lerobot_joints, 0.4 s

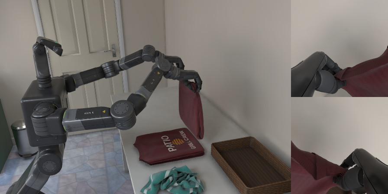R joints 93 16 -63 64 36 -69 43, 729 -101 1181, 42 0 -91, 91 1 42, 3, tips 15 35 126, 17 53 126, 6 52 127, -13 47 121, -28 49 109. L joints 98 21 -69 66 42 -67 45, 723 125 1195, 42 0 -91, -91 0 -42, 2, tips 16 -35 125, 22 -52 126, 2 -51 127, -12 -47 122, -28 -49 110. Torso joints 295. Base. Camera 272 -1296 1667, 15 91 -38, 98 -19 -7
{"right_j1.pos": 93.5, "right_j2.pos": 16.5, "right_j3.pos": -62.7, "right_j4.pos": 64.0, "right_j5.pos": 36.1, "right_j6.pos": -68.6, "right_j7.pos": 43.2, "right_grip.pos": 3, "right_thumb_x.pos": 14.9, "right_thumb_y.pos": 34.7, "right_thumb_z.pos": 125.7, "right_index_x.pos": 16.8, "right_index_y.pos": 53.0, "right_index_z.pos": 125.8, "right_middle_x.pos": 6.1, "right_middle_y.pos": 51.6, "right_middle_z.pos": 126.9, "right_ring_x.pos": -12.7, "right_ring_y.pos": 46.7, "right_ring_z.pos": 121.2, "right_little_x.pos": -27.7, "right_little_y.pos": 48.8, "right_little_z.pos": 109.5, "left_j1.pos": 97.6, "left_j2.pos": 20.9, "left_j3.pos": -68.5, "left_j4.pos": 66.0, "left_j5.pos": 42.4, "left_j6.pos": -67.2, "left_j7.pos": 44.7, "left_grip.pos": 2, "left_thumb_x.pos": 15.9, "left_thumb_y.pos": -34.7, "left_thumb_z.pos": 125.5, "left_index_x.pos": 22.4, "left_index_y.pos": -51.7, "left_index_z.pos": 126.1, "left_middle_x.pos": 1.9, "left_middle_y.pos": -51.3, "left_middle_z.pos": 126.8, "left_ring_x.pos": -12.3, "left_ring_y.pos": -47.2, "left_ring_z.pos": 121.8, "left_little_x.pos": -27.8, "left_little_y.pos": -49.2, "left_little_z.pos": 109.5, "t1.pos": 295.1, "forward.pos": 0.0, "left.pos": 0.0, "turn_left.pos": 0.0}

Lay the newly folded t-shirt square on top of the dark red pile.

{"right_j1.pos": 92.6, "right_j2.pos": 15.1, "right_j3.pos": -62.5, "right_j4.pos": 59.3, "right_j5.pos": 37.2, "right_j6.pos": -65.8, "right_j7.pos": 40.5, "right_grip.pos": 0, "right_thumb_x.pos": 19.1, "right_thumb_y.pos": 71.2, "right_thumb_z.pos": 108.9, "right_index_x.pos": 19.8, "right_index_y.pos": 34.7, "right_index_z.pos": 118.1, "right_middle_x.pos": 5.1, "right_middle_y.pos": 39.3, "right_middle_z.pos": 120.5, "right_ring_x.pos": -12.6, "right_ring_y.pos": 46.5, "right_ring_z.pos": 121.1, "right_little_x.pos": -27.6, "right_little_y.pos": 49.2, "right_little_z.pos": 109.5, "left_j1.pos": 96.6, "left_j2.pos": 19.0, "left_j3.pos": -68.9, "left_j4.pos": 62.3, "left_j5.pos": 42.1, "left_j6.pos": -66.0, "left_j7.pos": 44.0, "left_grip.pos": 0, "left_thumb_x.pos": 19.0, "left_thumb_y.pos": -70.9, "left_thumb_z.pos": 108.4, "left_index_x.pos": 18.4, "left_index_y.pos": -30.4, "left_index_z.pos": 116.2, "left_middle_x.pos": 4.6, "left_middle_y.pos": -40.6, "left_middle_z.pos": 120.9, "left_ring_x.pos": -12.3, "left_ring_y.pos": -47.9, "left_ring_z.pos": 121.8, "left_little_x.pos": -27.7, "left_little_y.pos": -49.2, "left_little_z.pos": 109.5, "t1.pos": 295.1, "forward.pos": -0.1, "left.pos": 0.0, "turn_left.pos": 0.0}
